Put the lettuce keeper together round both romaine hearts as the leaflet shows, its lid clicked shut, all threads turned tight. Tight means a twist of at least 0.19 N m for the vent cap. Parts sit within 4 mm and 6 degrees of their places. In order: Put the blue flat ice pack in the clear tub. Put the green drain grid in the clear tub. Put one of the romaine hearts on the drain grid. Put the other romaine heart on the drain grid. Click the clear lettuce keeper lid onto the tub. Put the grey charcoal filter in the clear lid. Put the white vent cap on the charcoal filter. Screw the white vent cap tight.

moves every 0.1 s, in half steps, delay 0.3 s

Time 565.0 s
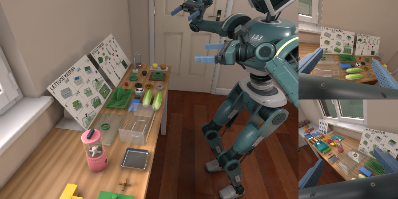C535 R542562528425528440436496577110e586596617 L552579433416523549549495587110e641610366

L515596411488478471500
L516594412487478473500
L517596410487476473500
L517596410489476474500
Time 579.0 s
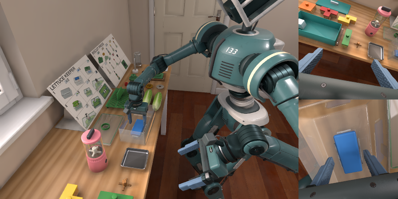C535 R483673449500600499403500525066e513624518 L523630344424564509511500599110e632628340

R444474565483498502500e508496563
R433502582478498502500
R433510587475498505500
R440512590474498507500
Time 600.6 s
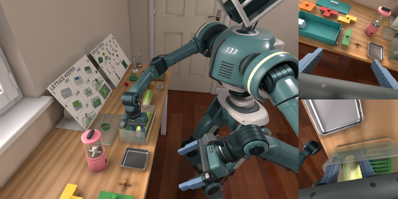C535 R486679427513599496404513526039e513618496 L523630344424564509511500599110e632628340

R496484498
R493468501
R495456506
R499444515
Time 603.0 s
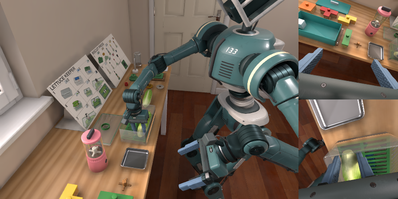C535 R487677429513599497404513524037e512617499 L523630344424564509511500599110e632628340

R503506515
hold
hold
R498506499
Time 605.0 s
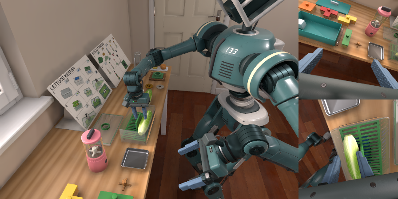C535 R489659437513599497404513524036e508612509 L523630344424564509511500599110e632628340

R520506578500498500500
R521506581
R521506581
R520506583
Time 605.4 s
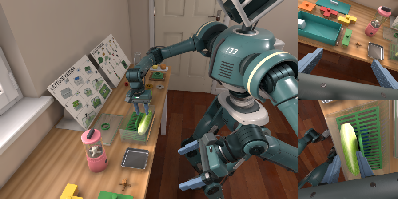C535 R491660448513599497404513524036e509613518 L523630344424564509511500599110e632628340

R521510581
R517526567
R514546550
R509556527
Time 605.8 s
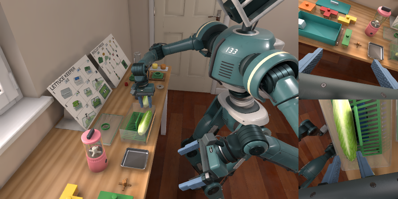C535 R496662467512599497404513523036e514614539 L523630344424564509511500599110e632628340

R504554509
R502544501
R503532499
R503526499
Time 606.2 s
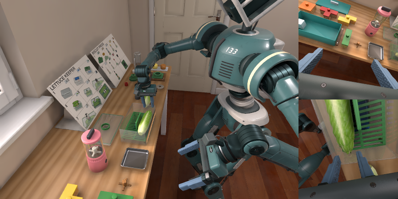C535 R498672474513599497404513523036e518617546 L523630344424564509511500599110e632628340

R504524497
R501516494
R498506490
R496500487
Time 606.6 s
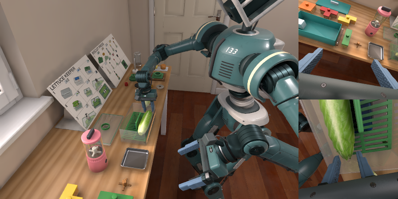C535 R499677474513599497404513523036e519619545 L523630344424564509511500599110e632628340

R497500485
R497500485
R497500487
R497500492
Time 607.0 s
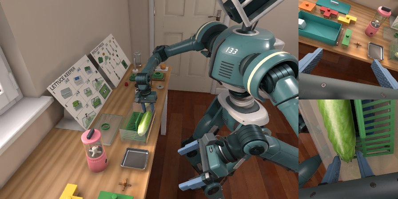C535 R498679472513599497404513523036e518620543 L523630344424564509511500599110e632628340

hold
R500500504
R503498508
R501490507
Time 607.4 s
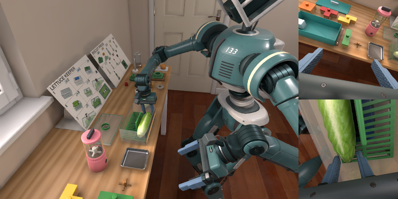C535 R498679469513599498404513523036e518621541 L523630344424564509511500599110e632628340

R498478504
R495460502
R495446502
R497434501
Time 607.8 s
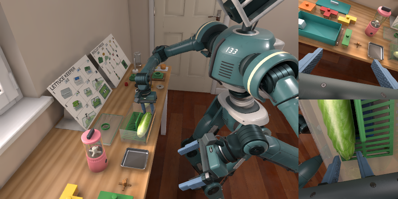C535 R498677471513599497404513523036e518620542 L523630344424564509511500599110e632628340

R500430500
R500446500
R500466500
R499486502
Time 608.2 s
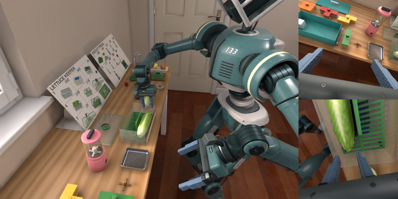C535 R497664471513599497404513523036e516615543 L523630344424564509511500599110e632628340

hold
R500500500
hold
R500500496
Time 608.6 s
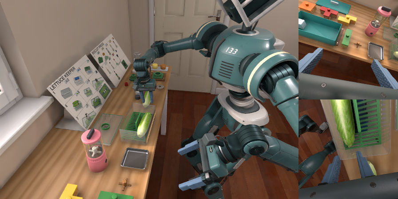C535 R497659471513599497404513523036e515613543 L523630344424564509511500599110e632628340

R494502477
R489502456
R484504435
R481504423
R481504418
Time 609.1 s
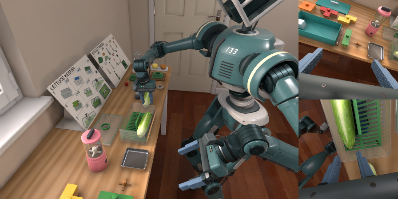C535 R496660468513599497404513523036e514613541 L523630344424564509511500599110e632628340

R481504418
R481504420
R480504417
R480504417
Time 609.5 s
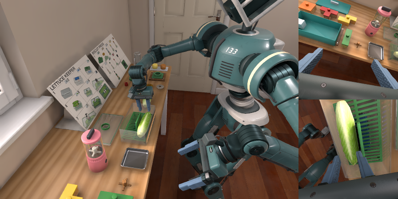C535 R493660452513599498404513523036e510614526 L523630344424564509511500599110e632628340

R481508420
R484524435
R487546451
R494556472497500501500
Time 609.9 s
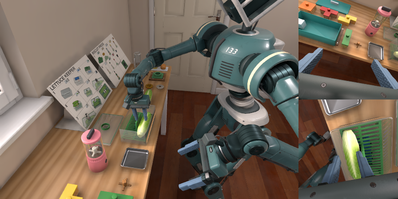C535 R488662433513599498404514523036e509612504 L523630344424564509511500599110e632628340

R498554490
R502544501
R504534500
R504528497
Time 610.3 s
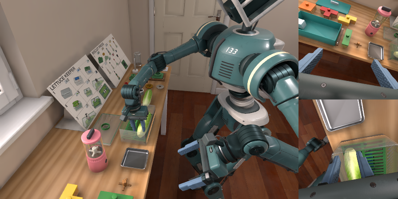C535 R487670426513599497404514523036e511614496 L523630344424564509511500599110e632628340

R503524499
R503516506
R503506511
R502500510
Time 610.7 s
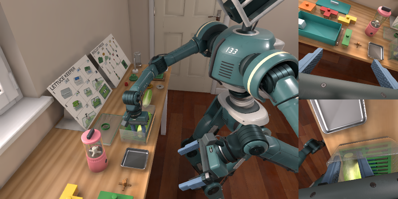C535 R487677426513599497404513523036e512617496 L523630344424564509511500599110e632628340

hold
R499500497
R497498492
R497490492
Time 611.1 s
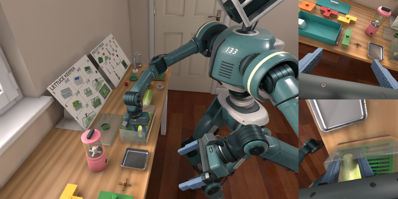C535 R488679428513599497404513523036e512618498 L523630344424564509511500599110e632628340

R496478498
R496460500e496490503
R495446504
R502434519
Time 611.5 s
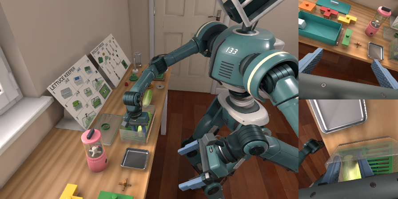C535 R488677427513599497404513523036e512618496 L523630344424564509511500599110e632628340

R507430535
R508444536
R507466526
R503486511
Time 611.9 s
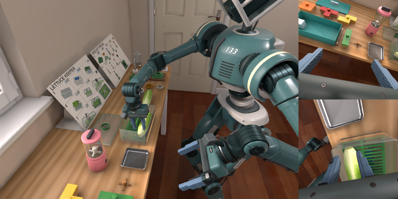C535 R487666429513599497404513523036e511614499 L523630344424564509511500599110e632628340

R501496503
hold
R500500500
R500500504500500500532
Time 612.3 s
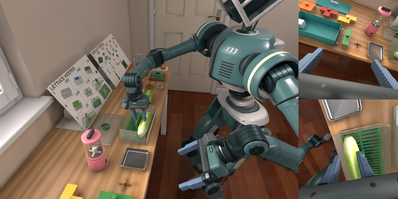C535 R488659434513599497404513523036e509612505 L523630344424564509511500599110e632628340

R503500524
R506500550
R506500580501500503500
R507500600501498503500
R509500613503498504500
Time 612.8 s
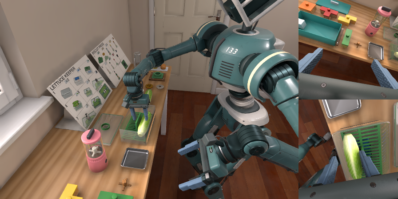C535 R489659439513599497404513523058e508612510 L523630344424564509511500599110e632628340

R510500616502498505500
R510500616502498505500
R510500616502498505500
R509500617502498505500
